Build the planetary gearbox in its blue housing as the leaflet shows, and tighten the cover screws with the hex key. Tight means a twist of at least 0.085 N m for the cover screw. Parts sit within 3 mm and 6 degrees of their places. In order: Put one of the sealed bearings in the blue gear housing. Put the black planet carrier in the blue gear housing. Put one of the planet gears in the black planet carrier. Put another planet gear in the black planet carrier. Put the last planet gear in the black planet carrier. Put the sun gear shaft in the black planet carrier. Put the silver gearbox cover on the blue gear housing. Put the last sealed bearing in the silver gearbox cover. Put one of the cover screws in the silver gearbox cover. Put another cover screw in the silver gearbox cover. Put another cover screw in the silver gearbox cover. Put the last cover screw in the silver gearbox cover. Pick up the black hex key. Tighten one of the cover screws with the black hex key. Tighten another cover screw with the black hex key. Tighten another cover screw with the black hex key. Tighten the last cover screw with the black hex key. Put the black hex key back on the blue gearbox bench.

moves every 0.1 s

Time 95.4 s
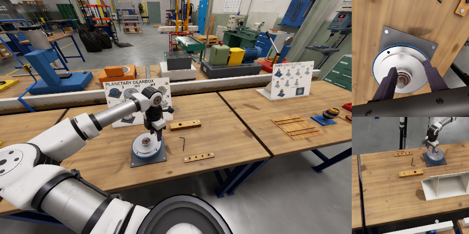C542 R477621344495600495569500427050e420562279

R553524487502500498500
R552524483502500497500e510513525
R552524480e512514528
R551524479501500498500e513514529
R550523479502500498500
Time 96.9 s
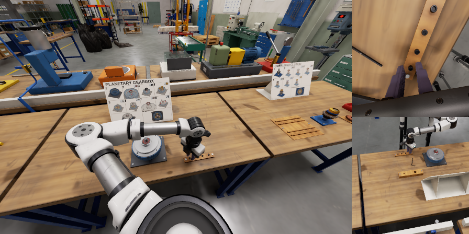C542 R519645330500600500569500428021e434574305

R501509500
hold
hold
hold
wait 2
R499487500
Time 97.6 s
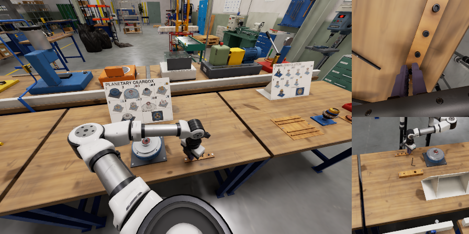C542 R520647330500600500569500428009e434575305

R498473501500498500500
R490463504500488500500
R479461509500477500500
R465467516500470500500e482485471
R455475521499467500500e479490466
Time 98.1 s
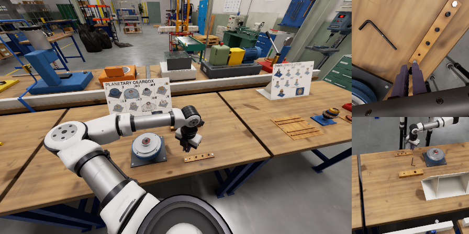C542 R512631334500600500586500449009e429566297

R449483524499465500500e481493466
R447487524500465501500
R446489524500466501500
R446489524500466500500
R445489522500466500500
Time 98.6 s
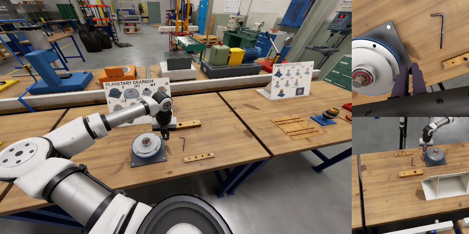C542 R484623346501600500600499509009e421563281

R445490520500466501500
R444490516500466501500
R444491512500466501500
R444499505500466501500
R449509500500468500500
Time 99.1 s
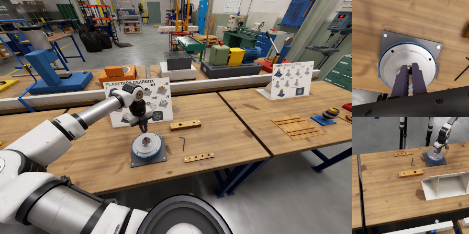C542 R455619353500600500576500565009e418559270

R467522498500474500500
R485529499500482500500e496515495
R497523500500491501500
R500511500
hold
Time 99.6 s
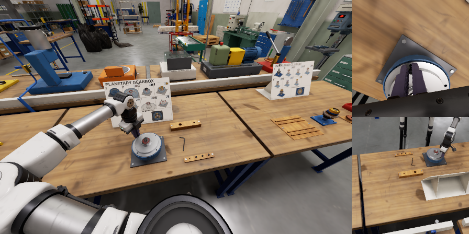C542 R446629352500600500554500584009e416564267

hold
hold
R500500501
R499501501
R498502502
R499504501
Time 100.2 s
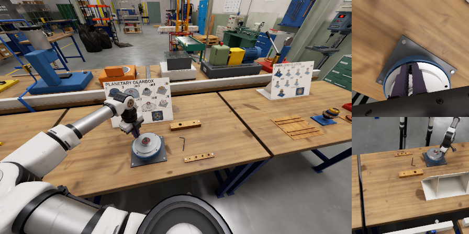C542 R446629353500600500555500584009e416564267

R500505501
R500505500
R500505500
hold
hold
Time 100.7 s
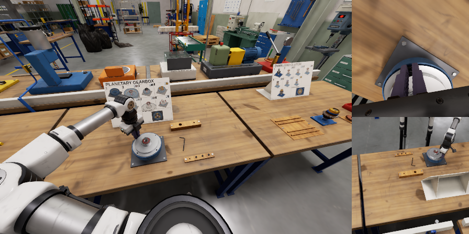C542 R445631353500600500555500584009e416565268

hold
R501500501500500499510
R501500501500500499509
hold
hold
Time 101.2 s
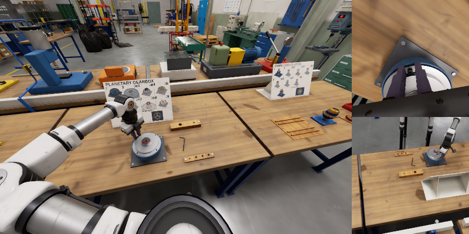C542 R446631353500600500555500584019e416565268

hold
hold
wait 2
R500492499
R500482500500501500504
R504468500500509501500
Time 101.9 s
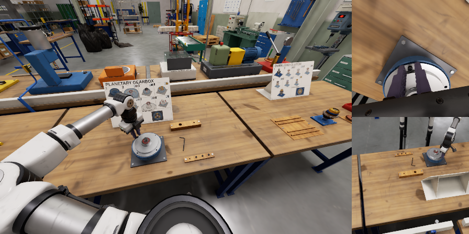C542 R446628353501600500555499583018e417564267

R511462501500518501500
R530471502500524500500
R548489502500527499500
R558506498500529500500
R559516493500529500500
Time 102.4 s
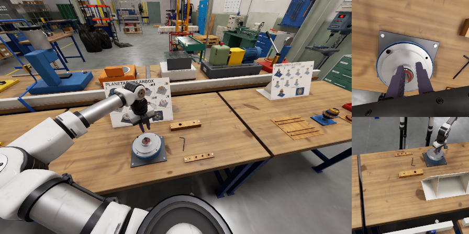C542 R463618353500600500584500554022e419559274

R558519487500529500500e506512524
R558520484500529499500
R557520482500529499500
R556520481500529500500
R556519479500528500500
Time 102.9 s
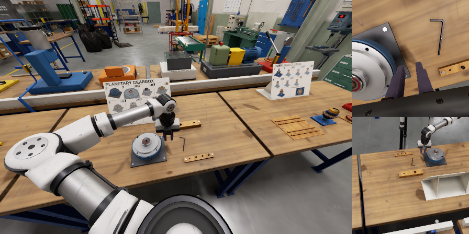C542 R493629345500600500600500504022e424564288

R556519478500528499500
R556519478500529499500
R555519478500529500500
R551517480500526500500e528514538
R542515483500521499500e527512531
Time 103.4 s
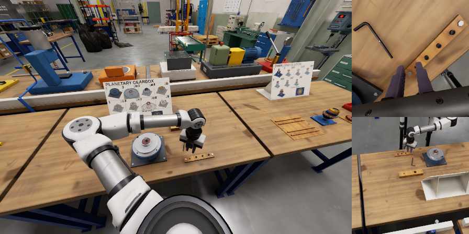C542 R522638334499600500589501455022e436569308

R525509490500513499500e517507518
hold
hold
hold
R501506500
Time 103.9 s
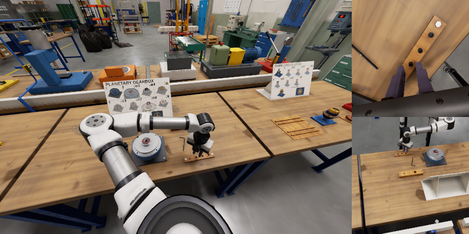C542 R528640332500600500584500445022e441571312

R501513501
R501515501
R500514500500500500479
R500509500
hold
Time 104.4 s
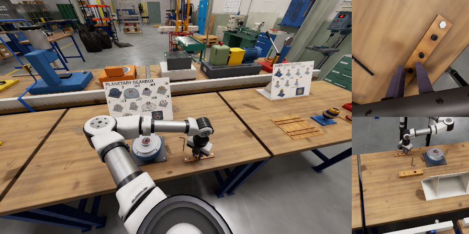C542 R528647332500600500584500445022e441574313

R500501500
hold
hold
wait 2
R500487500
R497474501
